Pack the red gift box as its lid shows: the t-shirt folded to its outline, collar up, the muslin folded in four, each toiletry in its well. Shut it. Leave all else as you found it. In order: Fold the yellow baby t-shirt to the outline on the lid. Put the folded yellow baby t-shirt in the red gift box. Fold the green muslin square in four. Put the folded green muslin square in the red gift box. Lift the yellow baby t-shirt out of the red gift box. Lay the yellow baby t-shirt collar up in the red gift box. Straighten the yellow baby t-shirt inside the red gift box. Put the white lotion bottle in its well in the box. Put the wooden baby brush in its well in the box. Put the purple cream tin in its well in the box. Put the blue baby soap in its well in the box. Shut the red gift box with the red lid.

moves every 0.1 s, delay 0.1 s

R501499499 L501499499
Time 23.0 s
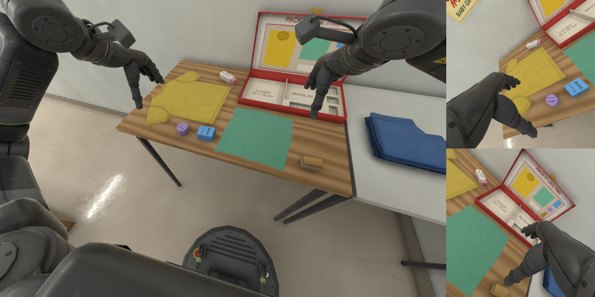C556 R555566328500600500524500597096t515488623i521606624m504606625r487607622l472604602e615540265 L446566341500600500476500403096t515512623i521394624m504394625r487393622l472396602e381560287

R500499499
R499500498500500502500
R496502496499500504500
R493504495497499506500e501501499
R489506494496499508500e501501499
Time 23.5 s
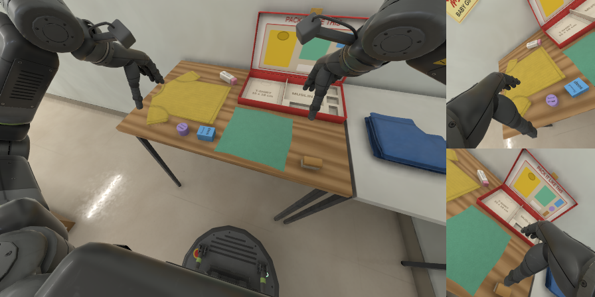C556 R554566327496600498524503597096t515488623i521606624m504606625r487607622l472604602e615541265 L446566341500600500476500403096t515512623i521394624m504394625r487393622l472396602e381560287

R486507492495499511500e502502498
R483508489493500514500e503503497
R481508487491500517500e504504496
R478507485490501519500e504505496
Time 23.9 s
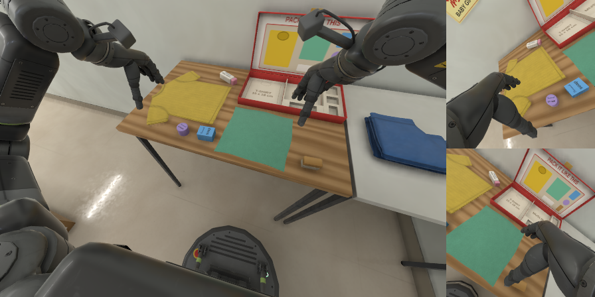C556 R547570323480597490521515597096t515488623i521606624m504606625r487607622l472604602e616542264 L446566341500600500476500403096t515512623i521394624m504394625r487393622l472396602e381560287

R474506483489502522500e505505495
R472502481487503524500e505506495
R471498480484504527500e506507494
R471493480482506529500e506508494
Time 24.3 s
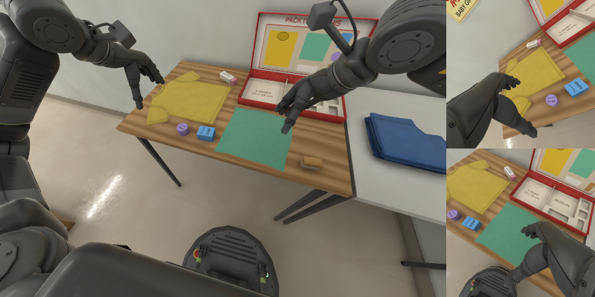C556 R535571316450583475516537591096t515488623i521606624m504606625r487607622l472604602e618543262 L446566341500600500476500403096t515512623i521394624m504394625r487393622l472396602e381560287

R471487480480508531500e506508493
R472481481478510532500e506507492
R474475485476512533500e506507492
R478470489472514534500e506509492
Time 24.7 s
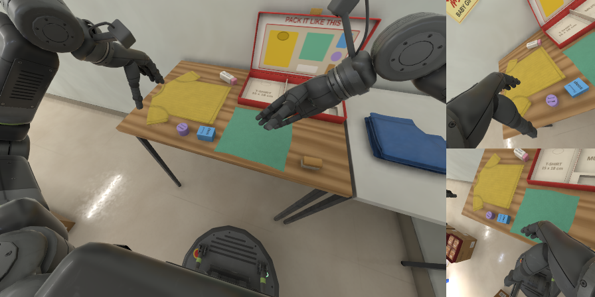C556 R521564308417544465503566575096t515488623i521606624m504606625r487607622l472604602e620546259 L446566341500600500476500403096t515512623i521394624m504394625r487393622l472396602e381560287

R484466496469515535500e507509491
R490462503467517535500e506508491
R498462510465518535500e507509490
R506462518462519536500e507509489
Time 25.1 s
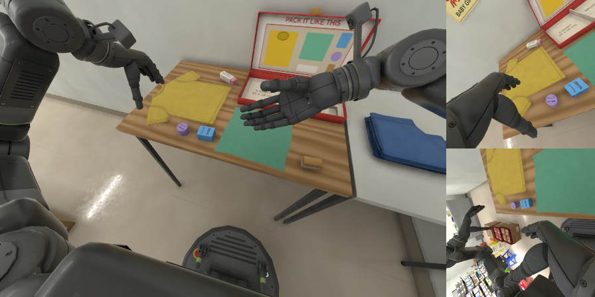C556 R514548309403485480478588541096t515488623i521606624m504606625r487607622l472604602e623549256 L446566341500600500476500403096t515512623i521394624m504394625r487393622l472396602e381560287

R514468526459520535500e507510489
R522474533457521535500e506509489
R530483538456521535500e506509489
R537494541455521534500e506508488
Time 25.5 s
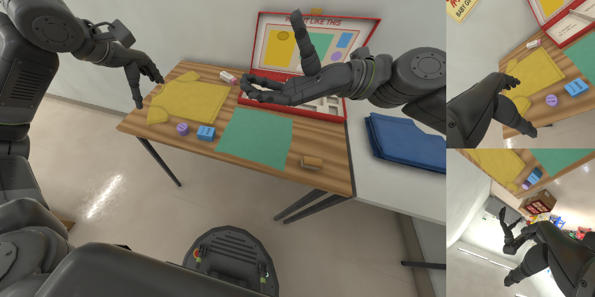C556 R522534322424442530439580502096t515488623i521606624m504606625r487607622l472604602e626553251 L446566341500600500476500403096t515512623i521394624m504394625r487393622l472396602e381560287

R543506542453521534500e506508488
R546519540452521533500e506508487
R547530535452521532500e505507488
R541529528455520531500
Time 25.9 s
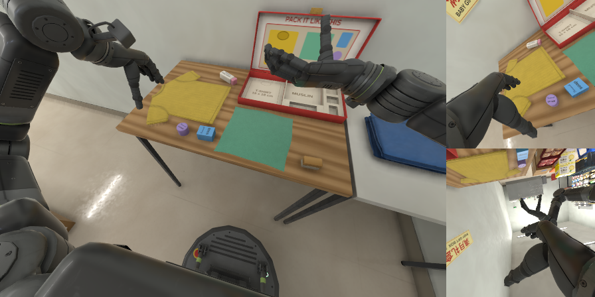C556 R541539342469456584408536485096t515488623i521606624m504606625r487607622l472604602e628556246 L446566341500600500476500403096t515512623i521394624m504394625r487393622l472396602e381560287

R525508518461518528500
R505480510469515523500e495482512
R490472505474512518500e490483521
R484486504472510516500e487489525
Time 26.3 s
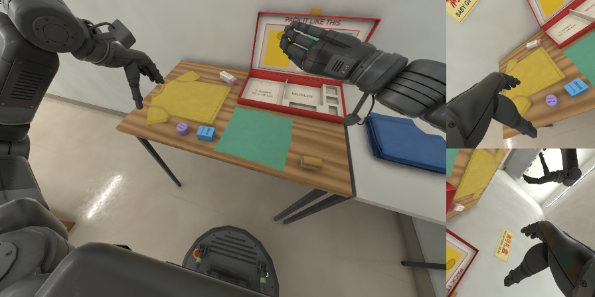C556 R550541350501500600400494501096t515488623i521606624m504606625r487607622l472604602e628553246 L446566341500600500476500403096t515512623i521394624m504394625r487393622l472396602e381560287

R483502501470508514500e486494525
R481510494469506512500e485497524
R481518486467503510500e486499521
R483526479467502508500e489500516 L500498498
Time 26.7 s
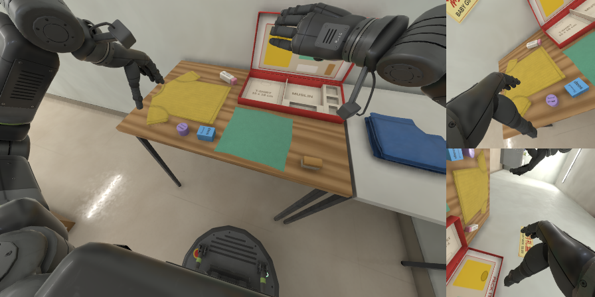C556 R543545349507542590404480517096t515488623i521606624m504606625r487607622l472604602e623550256 L446566341500600500476500403096t515512623i521394624m504394625r487393622l472396602e381560287

R487535473466501506500e492503511
R492540468466501505500e495504506
R495539465466501504500e498506503
R497535464469500503500
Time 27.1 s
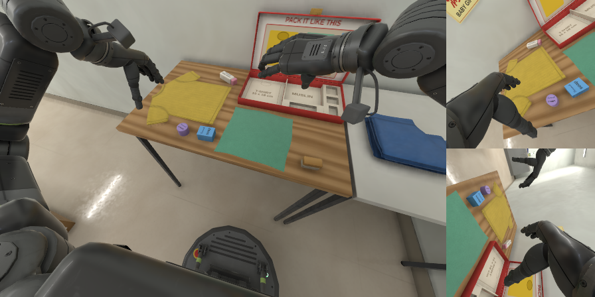C556 R538561337503580560406483529096t515488623i521606624m504606625r487607622l472604602e620551261 L446566341500600500476500403096t515512623i521394624m504394625r487393622l472396602e381560287

R498528465472500502500
R498523466475499502500
R498517469478499501500
R499513472481499500500
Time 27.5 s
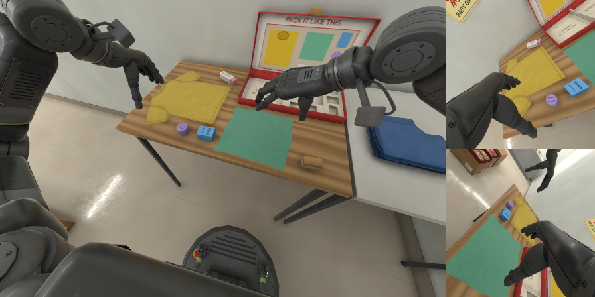C556 R536573321500597525406492533096t515488623i521606624m504606625r487607622l472604602e619553261 L446566341500600500476500403096t515512623i521394624m504394625r487393622l472396602e381559287

R500510476484499500500
R500507480487499500500
R501504485491499500500
R500502490494499500500
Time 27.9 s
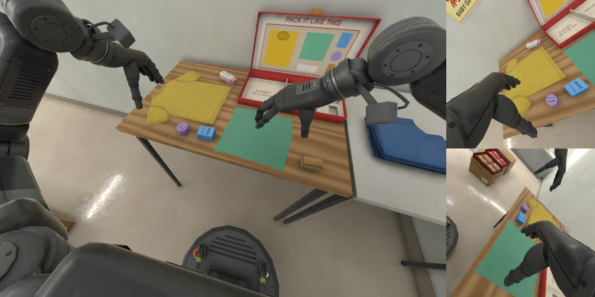C556 R536577311500600504406499533096t515488623i521606624m504606625r487607622l472604602e619553261 L446566341500600500476500403096t515512623i521394624m504394625r487393622l472396602e381560287

R501501494
hold
R501499499500500500500
hold
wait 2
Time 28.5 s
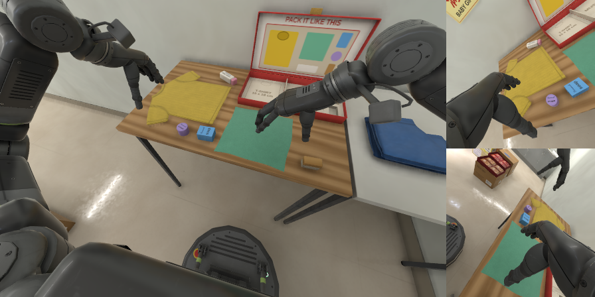C556 R536578309500600500405500532096t515488623i521606624m504606625r487607622l472604602e619554261 L446566341500600500476500403096t515512623i521394624m504394625r487393622l472396602e381560287

hold
R500498498
hold
R501498498
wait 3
B501502500
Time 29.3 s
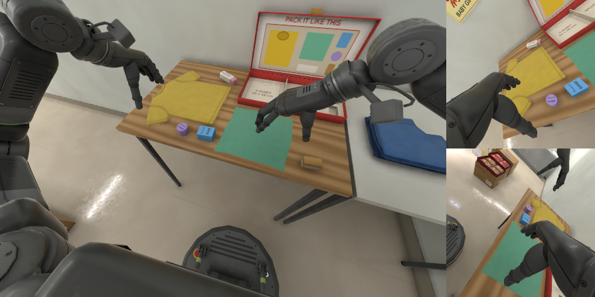C556 R536578309500600500405500532096t515488623i521606624m504606625r487607622l472604602e619554261 L446566341500600500476500403096t515512623i521394624m504394625r487393622l472396602e381560287

B504508500
B510518500
B516529500
B521539501
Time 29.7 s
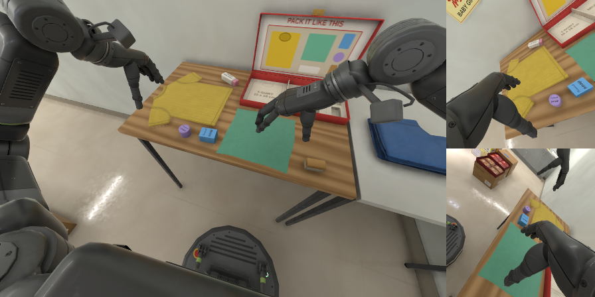C556 R536577310500600500405500532096t515488623i521606624m504606625r487607622l472604602e619554261 L446565341500600500476500403096t515512623i521394624m504394625r487393622l472396602e381560287

B524546501
B528552501
B530556500
B531559500
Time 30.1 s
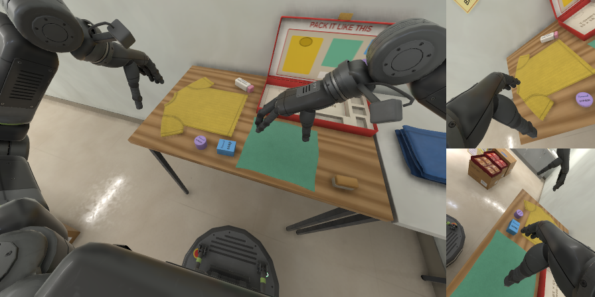C556 R536577309500600500405500532096t515488623i521606624m504606625r487607622l472604602e622554259 L446565341500600500476500403096t515512623i521394624m504394625r487393622l472396602e383560285

B531558501
B531557501
B529555501
B526549500
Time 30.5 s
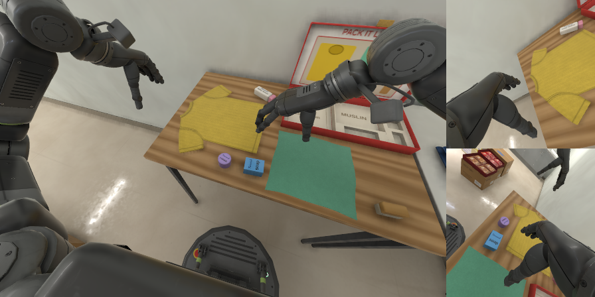C557 R536578309500600500405500532096t515488623i521606624m504606625r487607622l472604602e620554260 L446566340500600500476500403096t515512623i521394624m504394625r487393622l472396602e381559286

B522542501
B518534500
B513525500
B509515500
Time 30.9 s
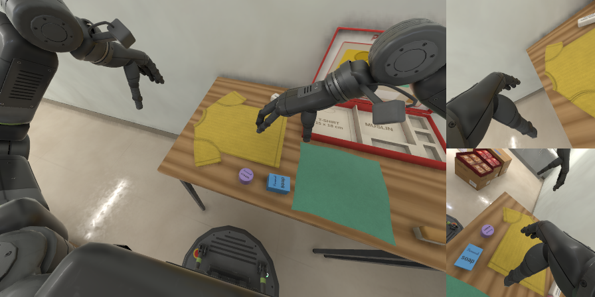C557 R537577309500600500405500532096t515488623i521606624m504606625r487607622l472604602e622553259 L447566340500600500476500403096t515512623i521394624m504394625r487393622l472396602e383559285

hold
hold
hold
hold
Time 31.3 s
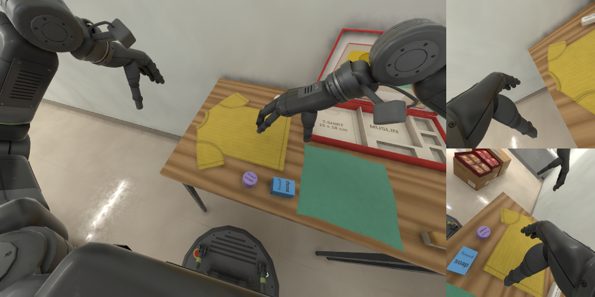C556 R537577309500600500405500532096t515488623i521606624m504606625r487607622l472604602e620554260 L446565340500600500476500403096t515512623i521394624m504394625r487393622l472396602e381559287

hold
hold
hold
hold
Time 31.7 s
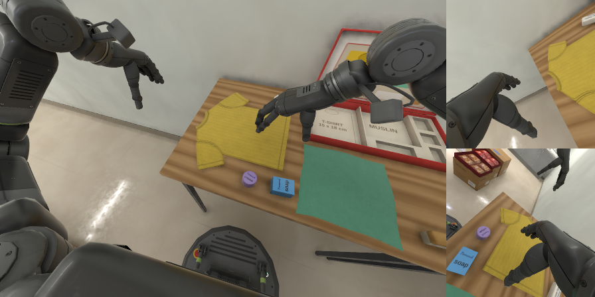C556 R536578309500600500405500532096t515488623i521606624m504606625r487607622l472604602e619554261 L446566341500600500476500403096t515512623i521394624m504394625r487393622l472396602e381560287

R501502498t500501500i500499500m500499500r500499500l500499500 L505502495500504500500t500499500i500501500m500501500r500501500l500501500
R501505498t500504501i500498501r500496500l500497502 L510506492500509500500t500496501i500502501r500504500l500502501
R501508498t500515503i500493502m500495500r500496500 L513508490500512500500t500485503i500508502m500505500
R501508498t500505501i500494501r500496500 L513508489500513500500t500497501i500504501m500503500r500502500
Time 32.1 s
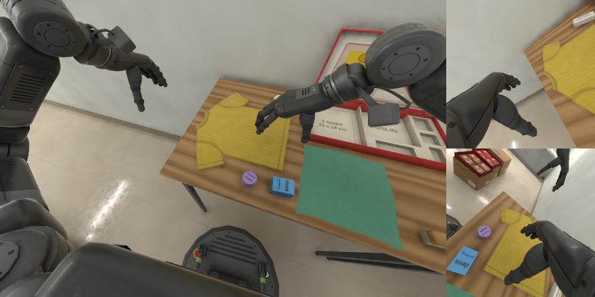C556 R536579309500600500405500532096t515490624i521604625m504606625r488604622l472603603e619554261 L448567339500600500469500405096t515509624i521396625m504395625r488396622l472397603e381560286

R501509498m500495500r500496500l500498501 L514509488500514500500t500498501m500501500r500502500l500502501
R501509497t500501500i500499500m500499500r500494500l500495502 L515510487500515500500t500502499i500501499m500502500r500503500l500500501
R501510497t500514501i500494501m500497500 L516511487500516500500t500498500i500501500m500501500r500504500l500503502
R501510497t500503500i500496500m500495500l500499501 L516511487500516500500t500489501i500505501m500504500r500505500l500505503
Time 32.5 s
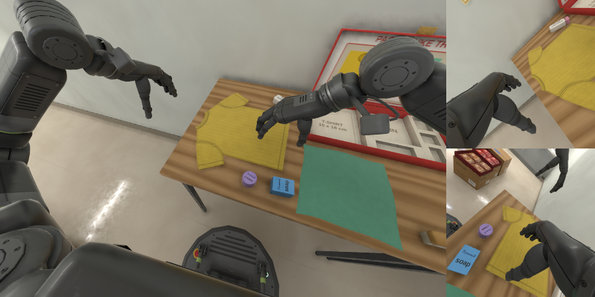C556 R537583308500600500405500532088t515497625i521598626m504601625r488598622l472598605e620556260 L454572334500600500450499413091t515506625i521401625m504398625r488399622l472398603e380562285

R501511498t500501499r500496500l500497502 L517512486500516500500t500498500i500503500m500504500l500501500
R501511498t500498499i500500499m500495500r500495500l501495503 L518512486500517499500i500504500m500505500r500505500l500503501
R501511498t500501499i500498499m500495500r500495500l501494503 L518513485500518499500t500504498m500505500
R501511497t500504500i500497500m500495500r500495500 L518512485500518500500t500499499i500503500m500505500r500505500
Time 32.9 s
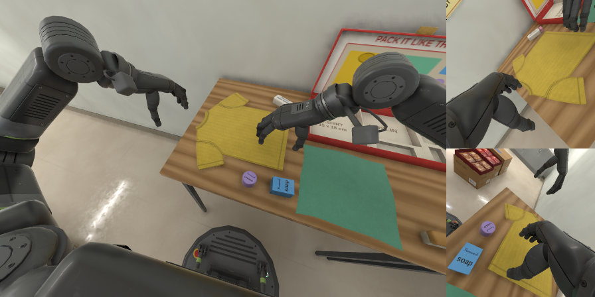C556 R537588308500600500405500532078t515502625i521594626m504595625r488593622l472593608e621559259 L461577329500600500431500428083t515502625i521405626m504403625r488405622l472402605e380564284

R501512497t500504500i500495500m500495500r500495500l500496501 L518512485500518500500t500497500i500504500m500505500l501505502
R501512497t500505500i500495500m500495500r500495500l500494501 L519513485500518500500t500496500m500505500r500505500l501506503
R501512498t500504500i500496500m500495500r500495500 L518513485500518500500t500495500i500503500m500505500
R501512497t500504500i500494500m500493500r500495500l500495500 L518513485500518500500i500503500m500505500r500505500l500506502
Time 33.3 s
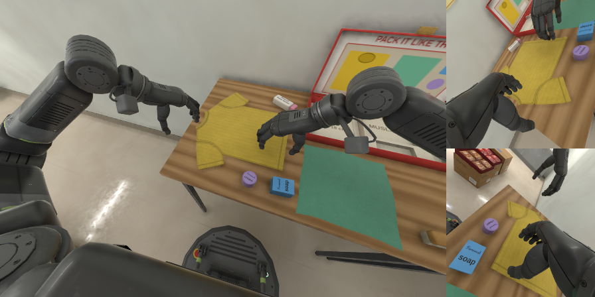C556 R537593307500600500405500532067t515507624i521588625m504588625r488587622l473587609e621561257 L468583323500600500414500448074t515499625i521409626m504409625r488410622l473407608e382567286

R501511497t500504500m500495500r500495500l500496500 L518513486500518500500t500496500i500503500m500505500l500504501
R501511498t500504500i500495500m500495500r500495500l500496500 L518513486500518500500t500496500i500503500m500505500r500505500l500505500
R501511498t500504500i500495500m500495500r500496500 L518512486500518500500t500496500i500504500m500504500
R501511498t500504500i500495500 L518512486500517500500t500496500m500505500r500505500l500504500
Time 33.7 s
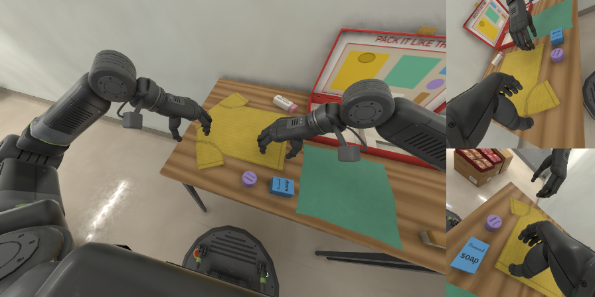C556 R537599307500600500405500532056t515511624i521582625m504582625r488581622l473582609e622564256 L475589318499600500404499472064t515494625i521413626m504415625r488415622l473414609e385572289

R500511499i500498500m500499500 L517512486500517499500t500496500i500504500
R500511499t500511499i500494500m500497500e501502498 L516512486500516499500t500496500i500504500m500505500r500504500l500504500
R500510499t500501500i500499500m500499500 L516511487501516500500t500496500i500504500
R500509499t500505500i500497500m500498500 L514512488500514500500t500496500i500504500
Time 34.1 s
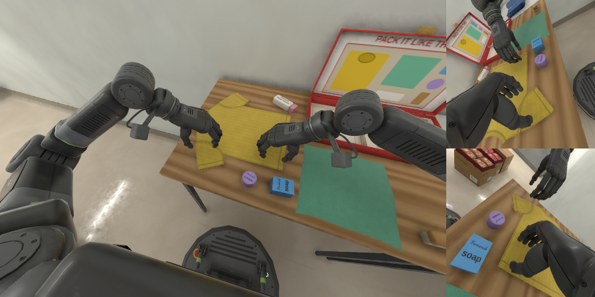C556 R537603307500600500405500532044t515518624i521577626m504578625r488579622l473581609e622566255 L482594312500600500400500495055t515489625i521418626m504420625r488420622l473418609e390577292

R500509499t500496500i500502500m500501500 L509519492500509500500t500496500i500502500
R500509499 L504527496500504500500t500487498i500506499m500503499
R500508499 L501529498t500498500i500502500m500501500
R500506499 L499527499t500502500m500499500
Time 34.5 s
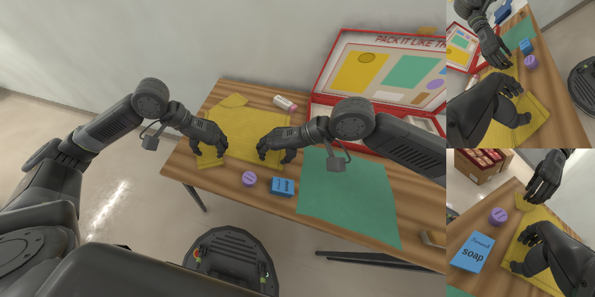C556 R537608306500600500405500532047t515516624i521578626m504578625r488579622l473581609e622567255 L486603310500600500400500507042t515480624i521423625m504423625r488420622l473419609e393582293

R500503500 L499516499i500498500
L500505499t500503500
hold
hold
L500499499
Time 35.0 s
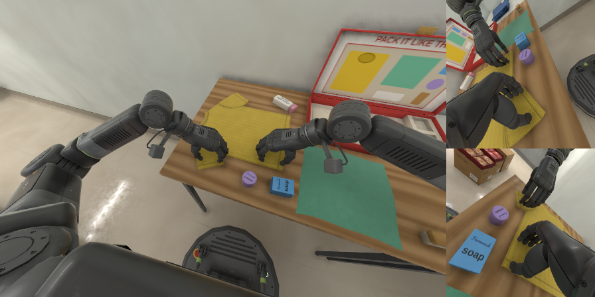C556 R537609307500600500405500532048t515515624i521578625m504579625r488579622l473581609e622568254 L486609310500600500400500507048t515485624i521422625m504421625r488420622l473419609e392584290

hold
hold
L500498499
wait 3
R500501499 L500501499
R500504499 L500504499
R500507499 L500506499
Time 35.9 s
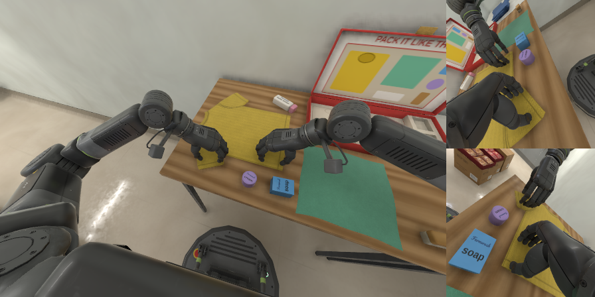C556 R537609307500600500405500532048t515515624i521578625m504579625r488579622l473581609e622569254 L486609310500600500400500507048t515485624i521422625m504421625r488420622l473419609e392584290

R500507499 L500507499
R500507499 L500507500
R500507499 L500506500
R501507499 L500506499
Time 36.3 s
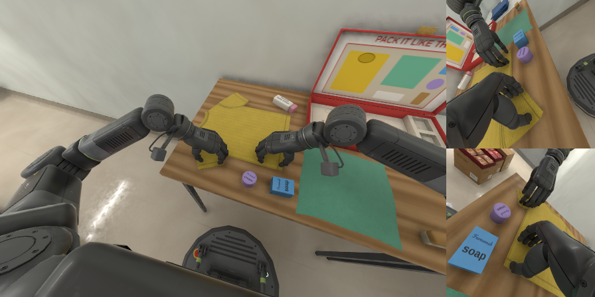C556 R537612307500600500405500532048t515515624i521578625m504578625r488579622l473581609e621570254 L486612310500600500400500507048t515485624i521422625m504422625r488420622l473419609e392585289

R501506499 L500505499
R501504499t500501501 L500504499
L500503500
R501503499 Lt500499501
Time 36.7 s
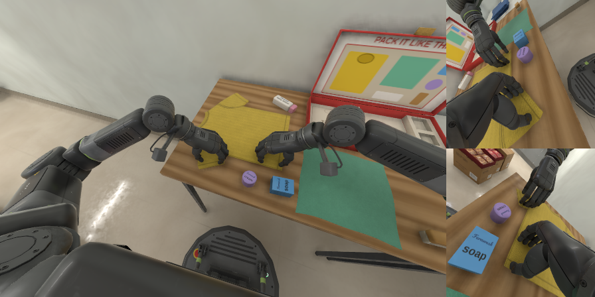C556 R537612307500600500405500532048t515515624i521578625m504579625r488579622l473581609e621570255 L486612310500600501400500507048t515486624i521422625m504422625r488420622l473419609e392586290

Ri501501500 L500502499i501499501m499499501
R500503499
Rm499499500 Lt500499500
Rt501501500
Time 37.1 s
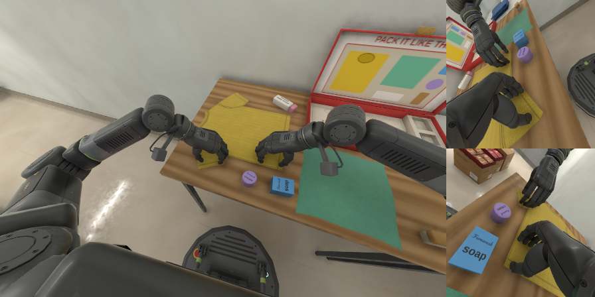C556 R537612307501600500405500532048t515515625i522578625m504578625r488579622l473581609e621570255 L486612310500600501400500507048t515485625i521422626m504422625r488420622l473419609e392586290

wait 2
Rt501504500i499498500r500495500l500495500 Lt500496500i500502500m500501500r500506500l500505500
R500502500t501511499i499495500m501497500r500494500l500494500 L501502499t500490498i500505499m500503499r500507500l500507500
R499502500t502521496i499490498m501495499 L502502499t501481497i500510499m500505499
R498502500t503531492i500484497m501491498r500496500l500497500 Lt502472493i500515497m500508498r500504500
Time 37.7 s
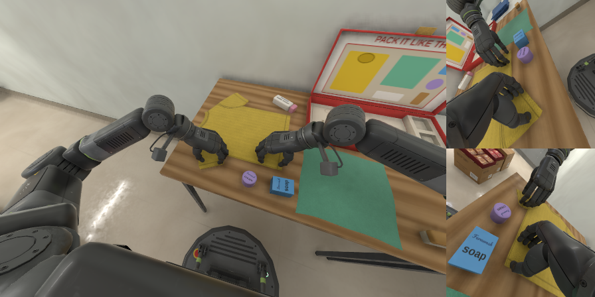C556 R537612307501600500405501532042t515519624i521576625m504577625r488575622l473576609e621570255 L486612310500600500400500507041t515480624i521425625m504423625r488426622l473425609e392586290

R498502500t502527492i500484497m500490498r500495500l500496500 L501502499t503474492i499516496m500509498r500504500l500503500
R498501499t501513496i500490498m500492499r500494500l500494500 L501501499t501485495i499512497m500508499r500506500l500505500
R498501499t500500501i500496500m500495500r500493500l500493500 L502501499t500498500i500505500m500506500r500507500l500507500
R498501499t499495503i500498501m500497501r500493500l500493500 L502501499t499506503i500501501m500503501r500506500l500506500
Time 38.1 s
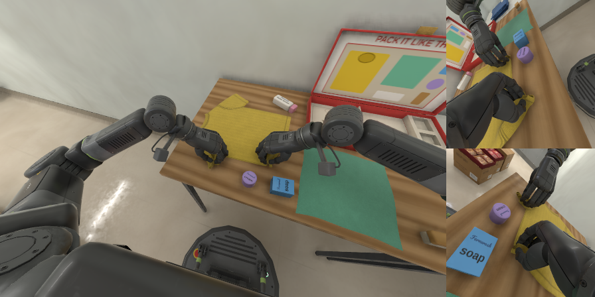C556 R536613307500600500405500532004t517545618i521562623m504566623r488569622l473571609e621570255 L487612310500600500400500507005t517456618i520439622m504433623r488432622l473429609e393586290

R498502500t499494503i500500501m500499501r500496500l500496500 Lt499507503r500505500l500505500
Rt499491503i500503501m500501501r500501500l500501500 L501502499t499507503i500498501r500504500l500504500
R499503499t499488504i500506502m500502502 L502502499t499505502m500500501
R498502499t499488503i500507502r500503500l500503500 L502502499t500505502i501497502r500502500l500502500
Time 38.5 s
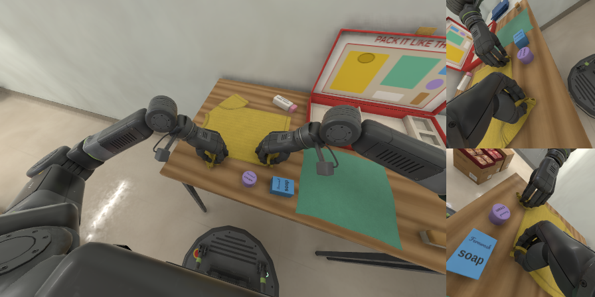C556 R536613308500600500405500532009t516538621i521560623m504564623r488565622l472567609e620571256 L488613310500600500400500507009t516463621i520441623m504436623r488437622l472436609e394586291

R498503500t499494503i500505502m500503502r500498500l500498500 L502502499t500499500i500499501m500500501r500502500
R499503500t500501500i500501500m500501500r500495500l500495500 L502502499t501494499i500502501m500501501l500501500
R499503500t501510498i500495499m500499500 L502502499t501486496i500506499m500504500r500502500l500502500
R498503500t502519493i500490497m500495498 L502502499t502484494i500507498m500504499
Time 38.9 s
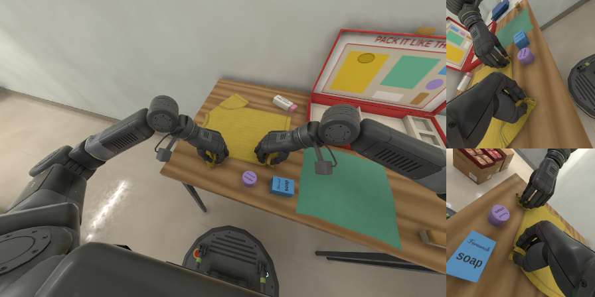C556 R535612308500600500405500532016t515534623i521563625m504565624r488563622l472565609e620571256 L488612310500600500400500507006t516461622i520443623m504438624r488439622l472437609e394587291

R498502500t503524490i500487496m500494498 L502502499t502482493i500509497m500506499r500503500l500503500
Rt502519491i500489496m500494498r500498500l500498500 L502502499t502484493
R499501499m500496499 L502502499t502481491i499510496m501505499r500503500l500502500
R498502500t502518491i499489496r500498500l500498500 L502502499t502480491i499512496m501505499l500502500
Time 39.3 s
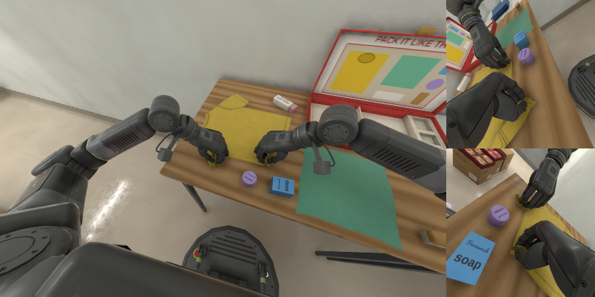C556 R534613308500600500405500532001t516543621i521559623m504560623r488560622l472562609e620571257 L489612310500600500400500507001t516459622i521443624m504442623r488442622l472440609e395587292

R497502500i499488496m500496499r500498500l500498500 L502501499r500502500l500502500
Rt502519491 L502502499t502479490i500513495m500505498l500502500
R498502500 L503502499t502478490i500514495m500505498r500502500l500502500
R498502500i500487496m500496499r500499500l500499500
